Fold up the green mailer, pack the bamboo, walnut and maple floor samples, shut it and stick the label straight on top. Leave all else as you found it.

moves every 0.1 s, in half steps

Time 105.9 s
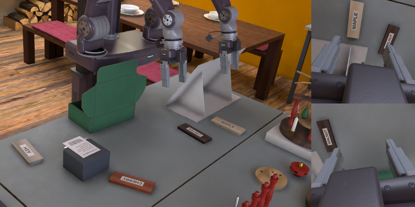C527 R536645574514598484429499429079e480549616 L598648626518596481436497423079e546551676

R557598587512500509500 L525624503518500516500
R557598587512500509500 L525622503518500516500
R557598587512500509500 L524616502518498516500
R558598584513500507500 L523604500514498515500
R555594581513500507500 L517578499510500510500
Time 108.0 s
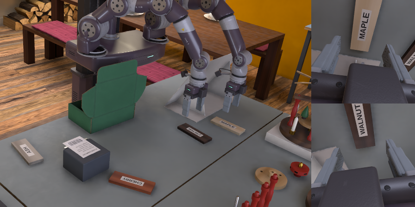C527 R561690608500600500429500430076e515581620 L606690627500600500437500422075e569583658

R520568477 L502570499
R517570479 L500572500
R512562486499498498497 L500562500499498498497
R505550494 L498548501
R500542497 L496540501
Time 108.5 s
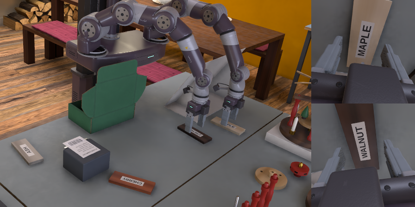C527 R565707604499600500429499429072e521597616 L607707626500600500438500422072e573595655

R499530498 L497528500
R499520498 L497518500
hold
hold
hold
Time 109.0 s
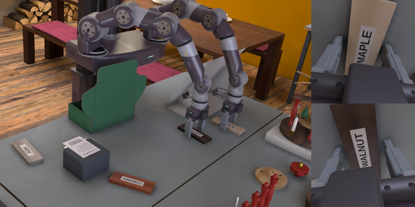C527 R566712604500600500430500429072e522601616 L607711626500600500438500422072e573599654

R497498500500500500474 L498498501500500500474
hold
hold
R498498501
hold
hold
R497498500500500500490 L497498500500500500490
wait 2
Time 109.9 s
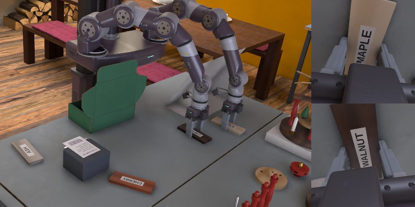C527 R566712604500600500430500429054e522601616 L607711626500600500438500422054e573599654

hold
hold
R498478501 L497476500
R498452501 L497448500
R496414498500502497500 L497408500499498498500
R491386495500506497500 L494380502497492500500
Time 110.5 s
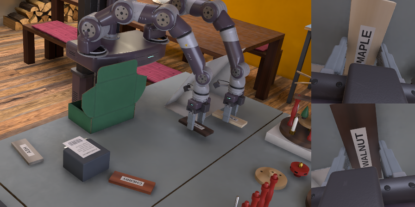C527 R566700603501600500429501430054e520593616 L607699626501600499439500421054e571591656

R479372483501520494500 L487362500493476501500
R467372470501534492500 L480358500487456500500
R450384452500552487500 L473368501483438501500
R441394440499564483500 L470380501477426500500
R434398432501572479500 L470384501474420500500
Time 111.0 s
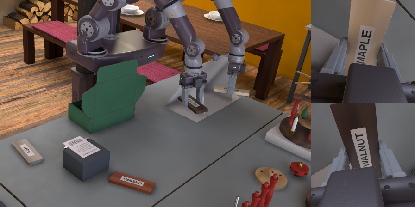C527 R555670592513599497407511464054e503567615 L602665626506599485482486403054e560565667

R430402430501574479500 L468386502474418500500
R429404428500574480500 L470388503474418500500
R430404426500576480500 L471388502474418500500
R430402426500576477500 L474392502476422498500
R429406428498576478500 L475400504479428499500
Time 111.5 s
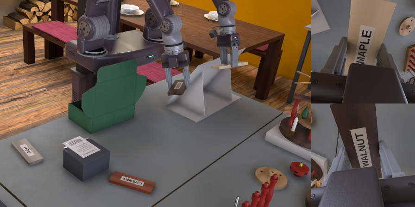C527 R538645574527595485409530527054e479550615 L594637627522593472548465420054e540547682

R432408429500572480500 L482424503483444501500
R437414432501568482500 L490450503488464501500
R452436451500550487500 L496476501494482499500
R470456468498534491500 L498490501
R485478484499518496500
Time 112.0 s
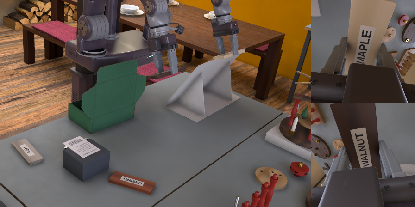C527 R526628561529591472434540564054e466543621 L592628627529591471565459436054e532543687

R494492495
hold
hold
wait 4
B498499500
B492495500
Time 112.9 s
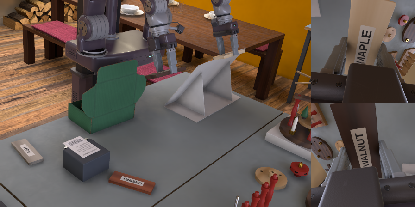C527 R526628561529591471435540564054e465543621 L592628627529591471565459436054e532543687

L497498502 B484490500
L492496503500500500500 B474485500
B466480500
B458475500
B452471500
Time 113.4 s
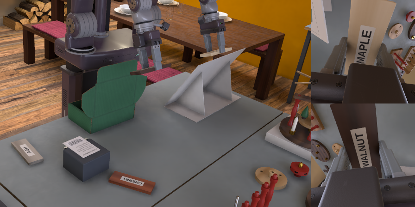C527 R510628565529591471435541564054e449543625 L577628632529591471565459436054e516542692

B446467501
B443465501
B440464500
B438463500
B438463500
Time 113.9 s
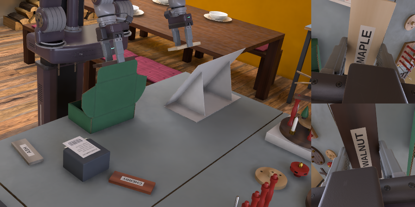C527 R476628573529591472435540564054e415543634 L543628640529591472565460436054e482543700

B441464500
B444466500
B448469500
B453472500
B459475500
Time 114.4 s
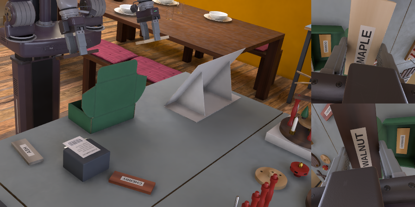C527 R443628581529591472435541564054e383543641 L510628648529591472565459436054e450543708

B467480501
B475485501
B484491500
B493496500
hold
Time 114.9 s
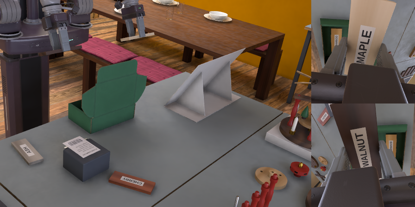C527 R430628585529591471435541564054e370543645 L496628652529591472565459436054e437543711

hold
hold
hold
hold
hold
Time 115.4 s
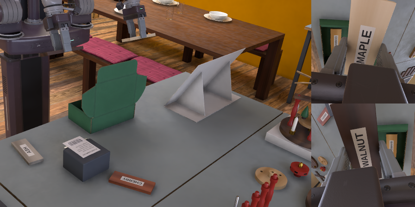C527 R431628585529591472435540564054e370543645 L498628651529591472565460436054e437543711

hold
hold
hold
hold
R504512512501500502500
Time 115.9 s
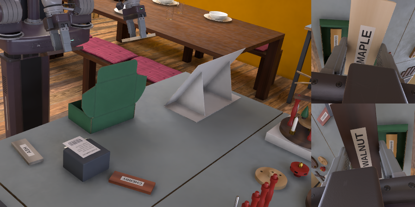C527 R431628585529591472435540564054e370543645 L498628652529591472565460436054e437543711

R516530523504500505500
R533558540509500508500
R546578553513500510500
R552594561515498513500
R553596565515498513500
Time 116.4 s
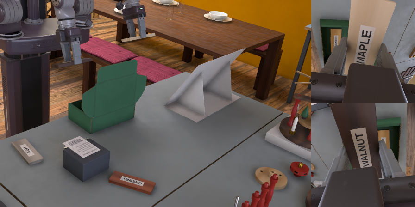C527 R440645595520596479432529567054e382549640 L498628652529591472565459436054e437543711

R554596567515500513500
R554596567515500513500
R553598565515500513500
R553598565515500513500
R551590562514500512500
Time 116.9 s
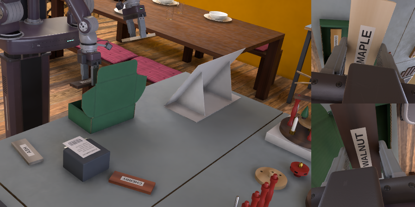C527 R454670611507599492429510570054e405565637 L498628652529591472565459436054e437543711

R547582557513500510500
R535560541511500507500
R521540527506500505500
R510516513
hold
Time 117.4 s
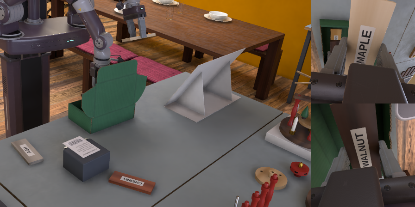C527 R462685621500600499429500571054e416578638 L498628652529591472565460436054e437543712

hold
hold
R504510495
R508524491
R510548487
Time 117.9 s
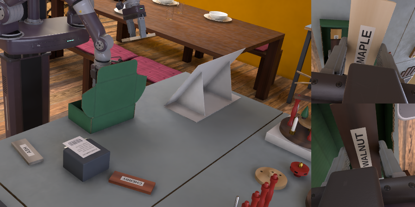C527 R463687620500600500429500570054e417580637 L498628652529591472565459436054e437543711

R509564488
R505570494
R500564497
R497552500
R498538501
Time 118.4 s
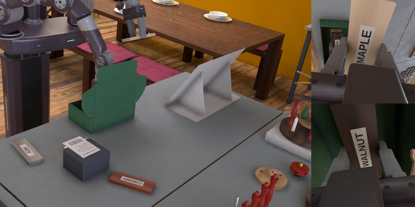C527 R465704618500600500429500570054e422593634 L498628652529591472565460436054e437543712

R498524501
R498514501
R497506500
R497502500500500500514
hold
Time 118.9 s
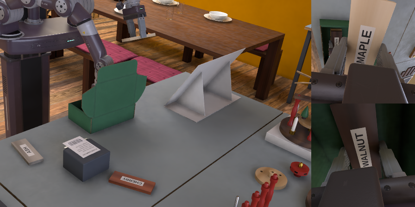C527 R465708618500600499429500570055e423597634 L498628652529591472565460436054e437543711

hold
hold
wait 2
R497478502
R495454504
R491418505
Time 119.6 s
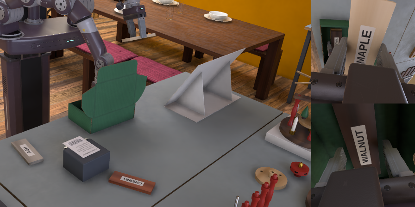C527 R465703618500600499429500570068e422593635 L498628652529591472565460436054e437543711

R480394503500500500503
R455388487
R425406469 L494500499
R402436452 L484516489504500502500
R389466442501498502504 L472540476506500505500
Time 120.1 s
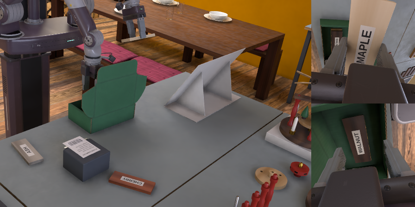C527 R451680613501600499429501570071e409571634 L497630651528592472566461436054e438543710

R381482435 L454572457510500510500
R380486434 L439598444514502515500
R381488435 L429610438516502518500
R380488436500500503504 L425614436516502518500
R384486438 L424614438516502518500
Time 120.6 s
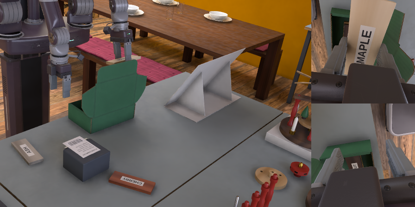C527 R422676596501600500428501570079e391563625 L482654637516598485569478431054e444553691

R394488445 L427610438516502518500
R421492460 L431608440515500516500
R450494475 L434602445512500516500
R476496488 L448580456510500513500
L466548473505500509500
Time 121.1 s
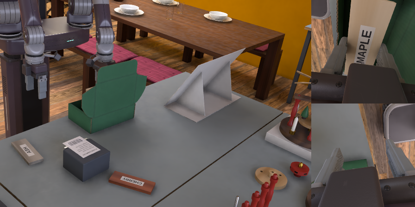C527 R404675587501600500428500570079e381560620 L465681622503600499570498429054e445574668

L483522488
L494506499500500503500
hold
hold
hold
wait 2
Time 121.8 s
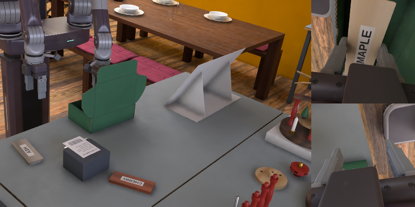C527 R404675587500600500428500570079e381560620 L463684620500600500570500429054e445577666

R501498504 L502498503
hold
hold
hold
L504506495
L507518489
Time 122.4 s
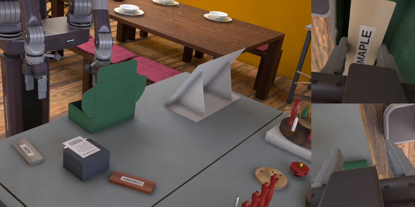C527 R405675587500600500428500570079e381560620 L464685619500600500570500429054e445578665

L510540490
L508558494
L503564498
L501556502
L500544503
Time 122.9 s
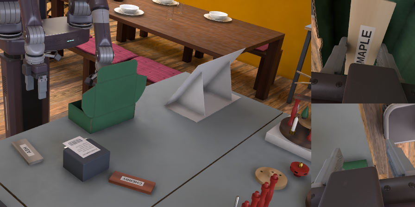C527 R405675587500600500428500570079e381560620 L465699617500600500570500429054e448589661

L500534503
L498522501
L500512503
L500504503
L500500503500500500514
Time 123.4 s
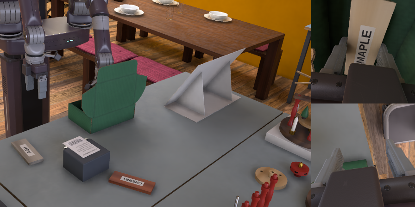C527 R405675587500600500428500570079e381560620 L465704617500600500570500429054e448594659

hold
hold
hold
hold
hold
R508494504494474495500 L498476504
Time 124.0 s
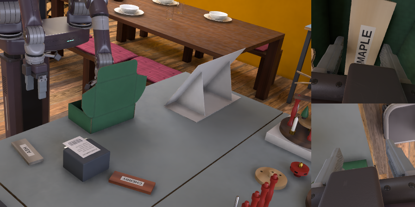C527 R405675587500600500427500569079e381560620 L465704617500600500570500429068e448594659

R518488507489448489503 L498448507498506497500
R531480514483430488500 L500410513492538486500
R542474518480426488500 L505386519485574474500
R550472519476422488500 L519394528484588469500
R555470518474422490500 L537424535487586467503
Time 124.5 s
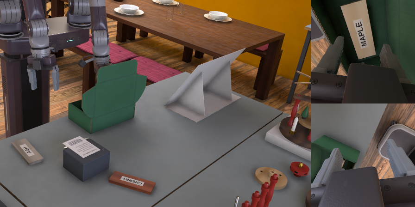C527 R415669590516598488402517510082e380556627 L468681621515598486527482405068e443573669

R556470517471422492500 L550456535491580469500
R558472519467428493504 L553472532489570470500
R558472519455448484500 L549480530471536482500
R557470521446464476500 L544480534452508497500
R552466525445458485500 L542476538459518493500
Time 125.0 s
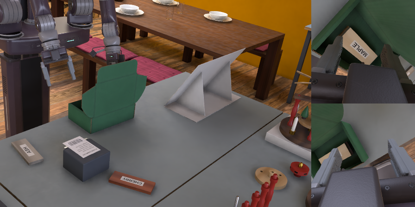C527 R430663594538585464413519454086e378556640 L481675630522586455486457411071e446566686

R555466525450444501500 L544476537476542478503
R558470519453438514500 L549480530483554468500
R557474514451440518504 L552482528483554465500e533514545
R555472515448440520500 L552480531482552464500e534518547
R553470520448442520504 L550478532481550462500
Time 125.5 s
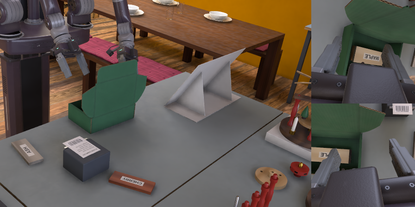C527 R444655599551572453451479415091e383554644 L494669638518571432435456438074e454568699

R552470521447444523500 L549478533480550458500
R553470520446446525500 L546480533478546456503
R556470517441448525500 L543480530474546454500
R556470520438450525500 L539480528473548452500
R552472521440456527500 L529484521472550451500
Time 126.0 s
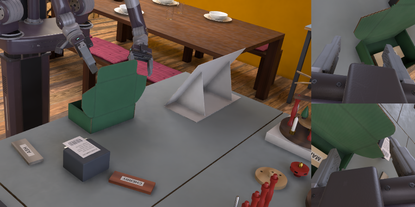C527 R459648604560558445500431428091e390554647 L505665646508548413403482481077e466576709

R549474520440458527500 L519488515472548451500
R537480515441462531500 L506494508481530469500
R522484508443468534500 L500496503492512486500
R506492505463482524500
hold
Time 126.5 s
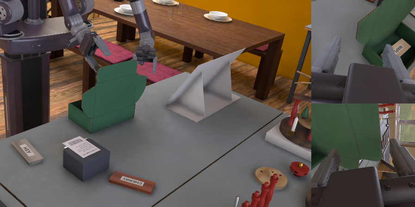C527 R466644607563548438534412467091e397556650 L507664648499537407400500501077e472583712

hold
hold
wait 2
R496498498 L496498498
R493498498
L496498498
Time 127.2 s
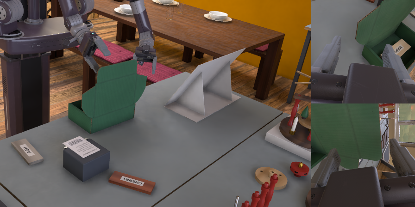C527 R466644607563548438534412467091e397556650 L507664647499537407400500501077e472583712

hold
hold
hold
R505504494
R513512485
R523520474
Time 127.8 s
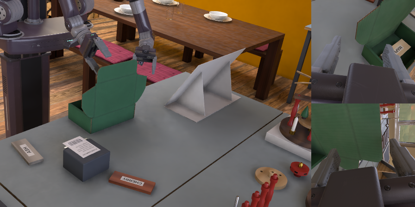C527 R467646605563548438534412467091e398558649 L507664647499537407400500501077e472583712

R533524467499498498500
R536528462
R531528468
R504520492
R476508521
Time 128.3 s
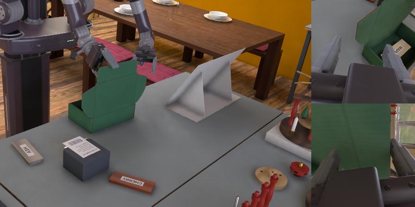C527 R475653598563547438534412467091e405565644 L507664647499537407400500501077e472583712

R459502539
R455502543
R458508540
R463512534
R468520527
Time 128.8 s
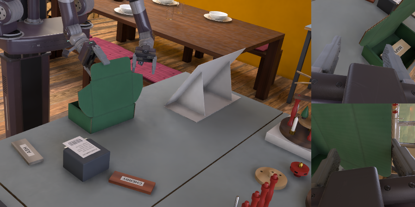C527 R465654608564546438533411468092e403563649 L507664647499537407400500501077e472583712

R474526522
R479536519
R484540512
R489550506
R499554496
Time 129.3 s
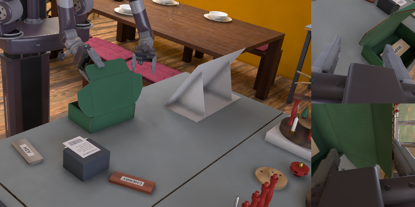C527 R460661612564545438532411469092e407568651 L506663648500537407400500501077e472584712

R502550493
R500544497
R497528500
hold
hold
